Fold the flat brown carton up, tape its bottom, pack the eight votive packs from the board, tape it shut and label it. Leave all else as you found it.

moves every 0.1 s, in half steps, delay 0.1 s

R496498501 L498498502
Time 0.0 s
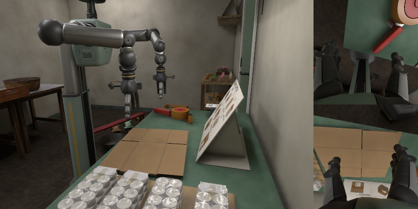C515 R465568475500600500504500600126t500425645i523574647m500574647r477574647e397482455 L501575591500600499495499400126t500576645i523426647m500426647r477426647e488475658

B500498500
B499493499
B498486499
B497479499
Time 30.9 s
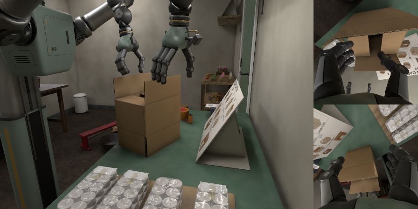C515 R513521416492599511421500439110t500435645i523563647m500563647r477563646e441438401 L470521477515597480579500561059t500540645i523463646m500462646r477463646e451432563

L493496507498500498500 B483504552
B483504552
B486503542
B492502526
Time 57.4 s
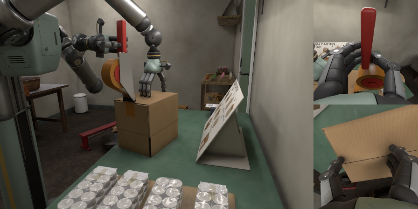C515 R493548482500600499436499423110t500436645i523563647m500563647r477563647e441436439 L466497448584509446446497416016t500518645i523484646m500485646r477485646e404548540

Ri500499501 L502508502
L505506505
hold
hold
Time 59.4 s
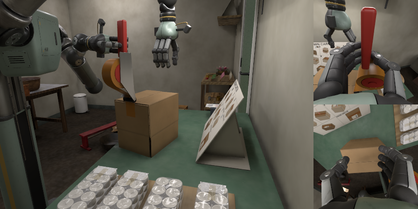C515 R508514453500600500446500416071t500450645i523539647m500539647r477539647e437430423 L466497448583508446446497416016t500518645i523484646m500485646r477485646e404548540

R496500501t500505500
Rt500505500
Rt500505500i500497500m500497500r500497500
Rt500514498i500492499m500492499r500492499
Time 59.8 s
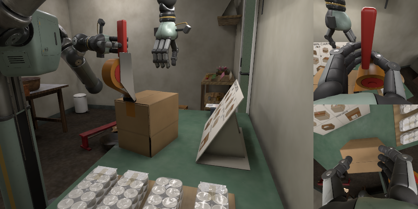C515 R508514452500600500446500416064t500457645i523539647m500539647r477538647e437430423 L466497448583508446446497416016t500518645i523484646m500485646r477485646e404548540

Rt500502500i500500499m500499500r500500499
Ri500502500m500502500r500502500 L509506518
L526504544500500502500
R497498504 L537504564497500504500
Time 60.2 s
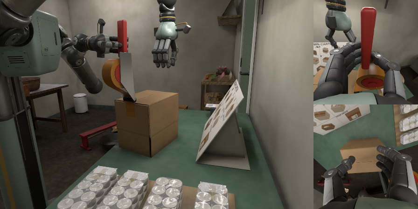C515 R508514452500600500446500416055t500463645i523536646m500535646r477536646e437430423 L467496449584508446446497416016t500518645i523484646m500485646r477485646e403549542

Ri500501500 L541506571495500503500
L539504571495500503500
L538504568495500503500
L540504567493500503500
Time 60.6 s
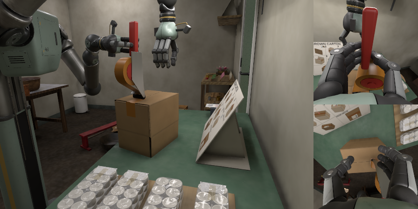C515 R508514453500600500446500416059t500461645i523538647m500537646r477537647e437430423 L476497464583508446446493416016t500518645i523485646m500485646r477484646e397554552

L542506567491500504500
L542506567491500506500
L542508567492500509500
L544508570492500509500
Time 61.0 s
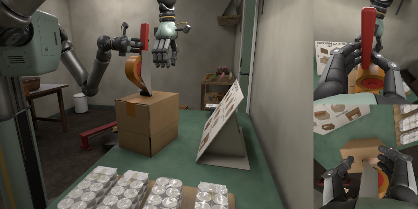C515 R508514452500600500446500416059t500461645i523538647m500537646r477537647e437430423 L485497478583507445446486417016t500518645i523484646m500485646r477485646e392556556

L544506570493500507500
L544504570493500507500
L544504570493500507500
L542504567493500505500
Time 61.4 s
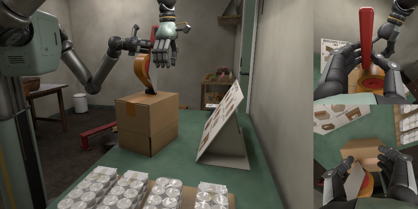C515 R508514453500600500446500416059t500461645i523538647m500537646r477537647e437430423 L494497493583508444447477418016t500518645i523483646m500485646r477486646e396553561

L542504569493500505500
L532502555495500505500
L515500527
hold
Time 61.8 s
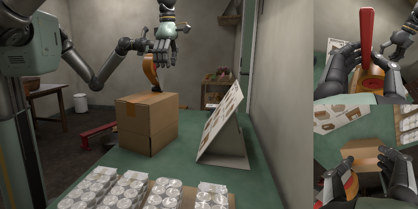C515 R508514453500600500446500416059t500461645i523538647m500537646r477537647e437430423 L503498506582508443448470420016t500518645i523483646m500485646r477486646e399550568

hold
hold
R473518511 L515496529489498502500
R446540524 L533496559478498506500
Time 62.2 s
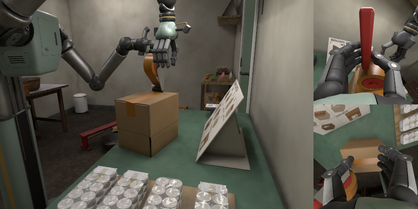C515 R508514453500600500446500416059t500461645i523538647m500537646r477537647e437430423 L503498507582508444448470420016t500518645i523483646m500485646r477486646e399550569

R423558532 L541504573475498512500
R406572535 L539516573473498515500
R404580534 L536530568470500517500
R414582532 L535544564470500519500i500514494r500513496
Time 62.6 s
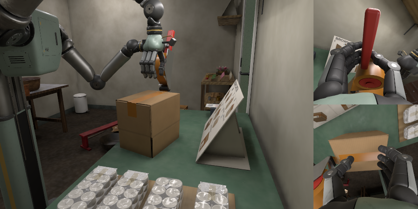C515 R493526459500600500446500416059t500461645i523538647m500538646r477537647e436432412 L512500521582505444453452426016t500518645i523485646m500484646r477483647e399549572

R438578527 L532552557468498520500
R462568517 L526554544468498520500e499508473
R480552508 L517548528472500517500e501508465
R492538498e517536497 L509540516477500514500r500515494e503508466
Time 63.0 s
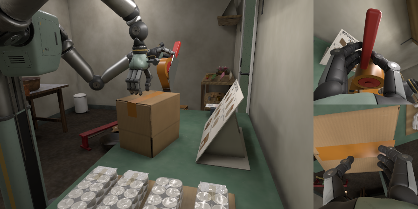C515 R479543465500600500446500416059t500461645i523538647m500538646r477538647e439439409 L519511533582504443461430440016t500518645i523486646m500484646r477482647e398550571

R496518497e513530494 L501524504479500514500e506508458
R496510497 L495512495477500516500e510504447
L494500491474500517500e518498426
L496494491472498517500e532488396
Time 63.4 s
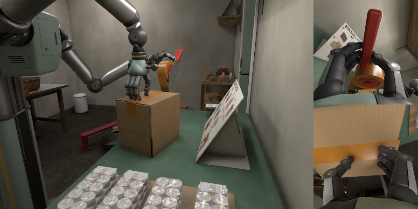C515 R478547465500600499446500416059t500461645i523538646m500537646r477537646e441444408 L520518535581503442469417453016t500518645i523486645m500484646r477482647e398552561

Rr500501501 L496488491472498517500i500510495r500519493e543472382
Rt500499500m500501501 L496492489477500516500i500508496r500522492e542462400
L496496491486502510500i500507497r500525491e527472444
L497498493i500505498m500516494r500528490e512488482
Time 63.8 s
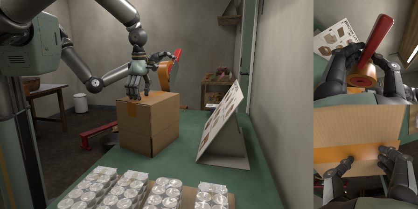C515 R478547465500600499446499416059t500461645i523538646m500538646r477538646e441444408 L519518534582502442479408468017t500518645i523490644m500483646r477475648e405547539

hold
hold
Rt500498500 L498500498
L500506500493500505500e497506514
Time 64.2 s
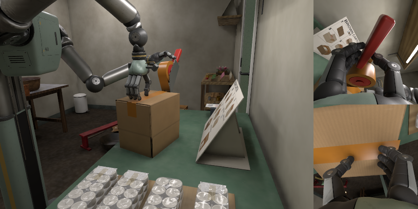C515 R479547465500600499446499416059t500461645i523538646m500538647r477538646e441444408 L519518534581502442479407468017t500518645i523490644m500483647r477475648e406546537

L500518500e488514522
Rr500501501 L498530498i500504499e481518525
L497536495e479518523
L497534495e483512513
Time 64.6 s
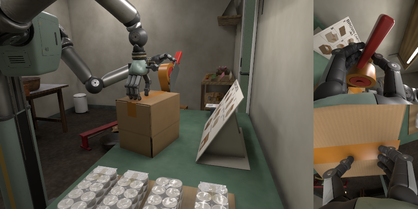C515 R479547465500600499446499416059t500460645i523538646m500538647r477538646e441444408 L520522534581502442480407469017t500518645i523490644m500483647r477475648e403549541

Rm500502501 L497522495
Ri500499501 L496506491498502502500
L485488475512502492500
L475472461526500483500
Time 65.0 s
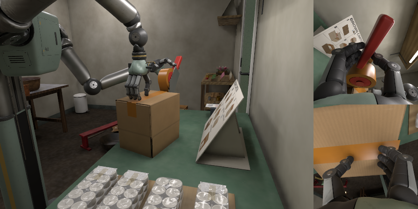C515 R479547465499600499446499416060t500460645i523538647m500538647r477538647e441444409 L520527534581502442480407468017t500518645i523489645m500483647r477475648e400551542

Rr500501500 L470464454532500480500
L473462458533500478500
Rt500500501m500502500 L479470472528502481500
Rt500501500i500499500m500502500 L485474485525502485500
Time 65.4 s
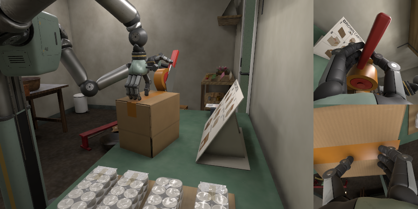C515 R478547465500600499446499416060t500460645i523538647m500538647r477538647e441444409 L514521526582503443466423447017t500518644i523489645m500483647r477476648e397553539

Rt500501500 L487468504525500485500
L488458522526500483500
Rr500502501 L478444530531500477500
L467432532536500474500
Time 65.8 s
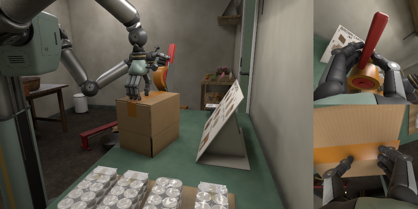C515 R478547465500600499446499416060t500460645i523538647m500537646r477538646e441444409 L512514527582505443456441432017t500518644i523488645m500483647r477478648e397553543

Rt500501500 L457426531539500475500e511494580
L457430524537500477500e506492597
L471456513523502486500e504492564
L491484504507502495500
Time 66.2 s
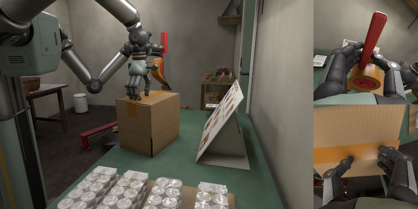C515 R479547465500600499446499416060t500460645i523538647m500538646r477538646e441444409 L504500534583506445448472419016t500518644i523487645m500483647r477479648e399552559

Rm500502500
Rt500501500
hold
Rr500502501
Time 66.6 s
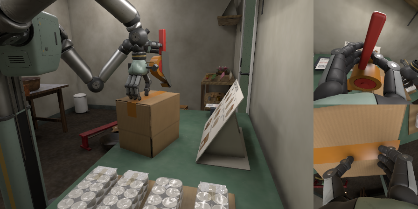C515 R479547465500600499446499416060t500460645i523538647m500539646r477538647e441444409 L503498534583506445447476419016t500518644i523487645m500483647r477479648e399551561

R503486486504498499500 L497514506508502491500
R514444470509500498500 L499544518523508478500
R530414449515502497500m500499500r500500499 L499568528532514470500
R538416432520502500500r500499499 L496570532533514466500
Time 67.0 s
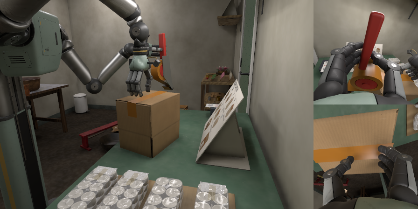C515 R481540461500600503446503416061t500461645i523537647m500539647r477540647e439442404 L503505537581504441442492419016t500518644i523487646m500484646r477480647e396553563

R539436424522506504500t500499500i500501500 L496572532533514466500
R535454425523510508500m500499500r500499500 L498574532537514466500
R522474441523516519500 L500572533535514466500t500476489r500520492
R507484454523524529500 L500574533535514466500
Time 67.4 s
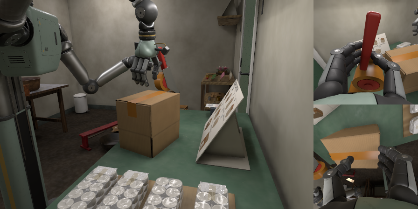C515 R489527446496598520441514421060t500460645i523538647m500539647r477538647e431440390 L503521544575500433436528428016t500518644i523485646m500484646r477482647e388555570

R494494466522530535500 L500576533537514466500
R485500475521530539500 L498572532537514466500i500510497r500518492e495476566
R480502478523532541500 L498572532537514466500e499470567
R480502478521532539500 L498572530537514466500
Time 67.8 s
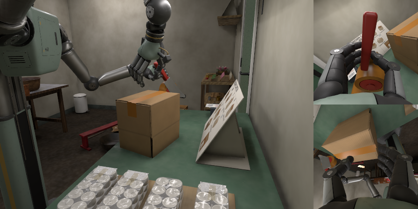C515 R488526439477589539422507438060t500460645i523538647m500538647r477538647e431446386 L503538550567501425440561448016t500518645i523484646m500484646r477484646e386552582

R480502476521532541500 L501572525539514467500
R480504478523530541500 L505572517541514469500i500513495r500515494
R480506478523530541500e507524495 L506574513542514471500
R478506477523532541500 L506576511544512472500
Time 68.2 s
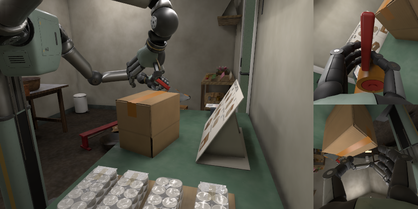C515 R484526435465571560409489459060t500460645i523538647m500538647r477538647e433453385 L504555555559508420454585475016t500518645i523484647m500485646r477486646e389545593

R476508477521532541500 L507574507544512474500
R476518475521532541500e493548472 L507574505544512474500
R476530477523532541500 L507570505543514476500t500475488r500512495
R474544477523532541500 L507566505543516478500
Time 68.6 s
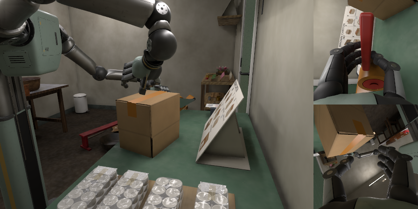C515 R480529430463548579409465478060t500460645i523538647m500538647r477538647e431460379 L506572557554523419470595507016t500519645i523483647m500485646r477486645e396537597

R476556477521532539500e480590466 L506552503542518482500
R476564479521532539500e474596466 L500538502542522492500
R476564479523532539500e465598469 L494520501541526500500
R474566479523532541500e464598477 L491510504540530506500
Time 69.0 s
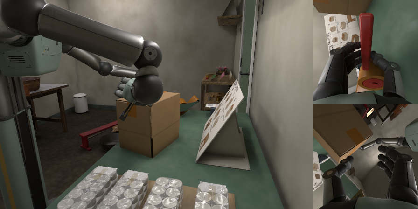C515 R475541426473524593420441492060t500460645i523538647m500538647r477538647e426479370 L508584557545542421483590539016t500519645i523483647m500485646r477486645e405529597

R476566479521532541500e467596490 L487508502539532510500
R476566479521532539500e469594500 L487504504537534509500e587412452
R479552484516526532500e475576503 L487504506533534506500e582414434
R487524493507514516500 L490498510528528503500
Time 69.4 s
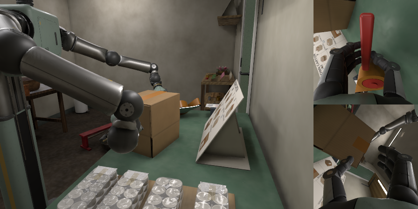C515 R471555421492502600439420497060t500460645i523538647m500538647r477538647e417500366 L505587557522565427492576565016t500518645i523483647m500485646r477486646e421513592

L490496510524524503500
L488500508524526501500
R497496506500498498500 L486504510529532499500
L488508512531536498500
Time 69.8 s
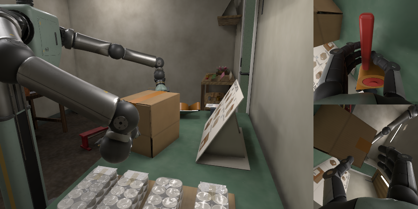C515 R471557420496500600443418498060t500460645i523538647m500538647r477538647e415505367 L503588560507578438506561579016t500519645i523484646m500485646r477486646e431502581

L491508515531536496500
L495510517534538492500
L496512520534538490500
L499512518533538488500
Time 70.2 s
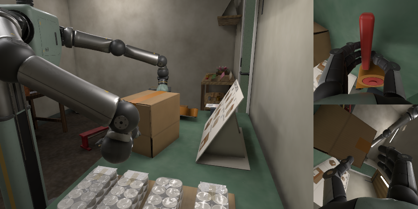C515 R471557420495500600442418497060t500460645i523538647m500538647r477538647e415504367 L503591563495591459531540586016t500519645i523484646m500485646r477486646e435497575

L505514517534536484500
L507516518534534482500
L509518518534530480500
L511514514530526481500
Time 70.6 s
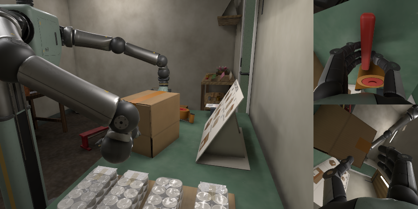C515 R471557420495500600442418497060t500460645i523538647m500538647r477538647e415504367 L504595567498599485557513581016t500519645i523484646m500485646r477486646e436494574

L507506507519514487500
Lm500513495r500511496
hold
hold
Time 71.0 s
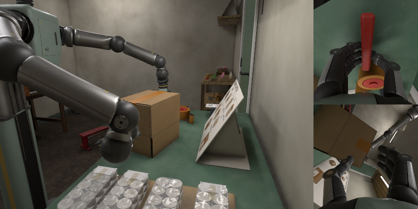C515 R471557420495500600442418497060t500460645i523538647m500538647r477538647e415504367 L506597569505600496564500577016t500519645i523484647m500485646r477486645e435492577

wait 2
R497496506 L493496503
R497494506
Lt500474487i500514495r500510497
hold
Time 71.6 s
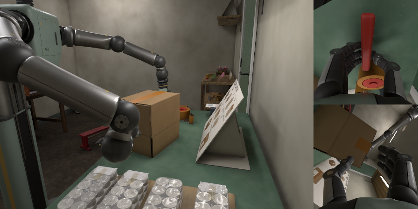C515 R471557421495500600442418497060t500460645i523538647m500538647r477538647e415504367 L506597569505600496564500577016t500519645i523484646m500485646r477486645e435491578

R495498503
L496500501t500476489i500513496m500512496r500509498
Lt500489496i500506498m500505498r500504499
Lt500501500i500500499m500501500r500501500
Li500499500m500499500r500500499
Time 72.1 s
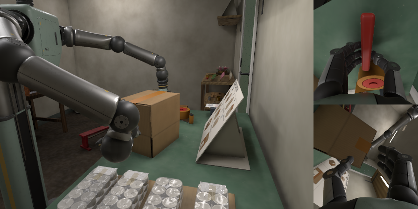C515 R471557421495500600442418497060t500460645i523538647m500538647r477538647e415505367 L506597569505600496564500577016t500519645i523483647m500485646r477486646e435492578

Lr500499500
L496496501t500500499i500499500m500499500r500499500
Lt500501500i500498500m500498500r500498500
Lt500503500i500496500m500496500r500496500
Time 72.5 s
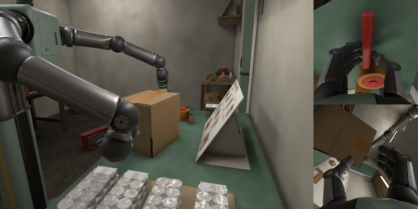C515 R471557421495500600442418497060t500460645i523538647m500538647r477538647e415505367 L506597569505600496564500577020t500521645i523482647m500483646r477484646e435492578

Lt500503500i500497500m500497500
Lr500498500
Lt500500499i500499500m500498500r500498501
Lr500498501
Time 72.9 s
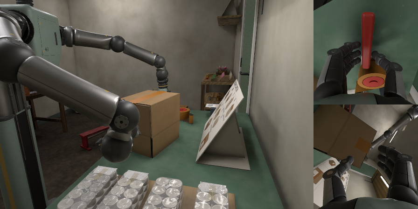C515 R471557421495500600442418497060t500460645i523538647m500538647r477538647e415505367 L506597569505600496564500577027t500524645i523479647m500479646r477480646e435492578

hold
Lm500499500r500498500
hold
L496496501t500501500i500499500m500499500
L494462499498498502500t500504500i500496500m500496500r500495500
L494416499497496506500t500508500i500492500m500492500r500492500
L485402495487496506500t500511500i500490500m500490500r500490500
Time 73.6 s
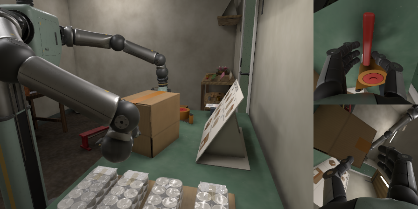C515 R471557421495500600442418497060t500460645i523538647m500538647r477538647e415505367 L506591569504600496563501577031t500525645i523476647m500476647r477476646e435490579

L471420490475494505500t500512500i500488500m500488500r500489500
L457446490460494505500t500510500i500490500m500490500r500490500
L445468487448496504500t500507500
L439480486442498503500
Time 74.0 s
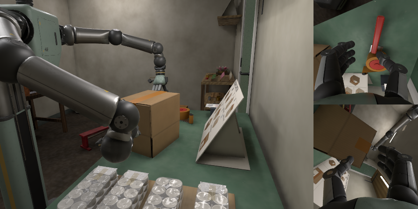C515 R471557421495500600442418497060t500460645i523538647m500538647r477538647e415505367 L500575566501597474560520577055t500537645i523464647m500464647r477464646e429481592

L436484484436498502500
L432486481435498500500
L432486481435498500500
L434486481435498500500
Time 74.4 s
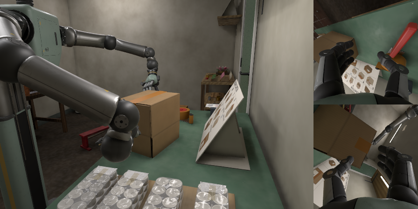C515 R471557421495500600442418497060t500460645i523538647m500538647r477538647e415505367 L487571561502575434559553561059t500539645i523462647m500462647r477462646e415488611

L436488482435496500500
L435488479435496502500
L433488479435498500500
L435488479435498500500
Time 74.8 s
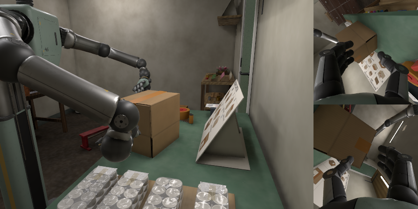C515 R471557421495500600442418497060t500460645i523538647m500538647r477538647e415505367 L473567557503537407557575532059t500539645i523462647m500462647r477462646e401500620

L435490479437496500500
L452494485453496499500
L477498493
hold
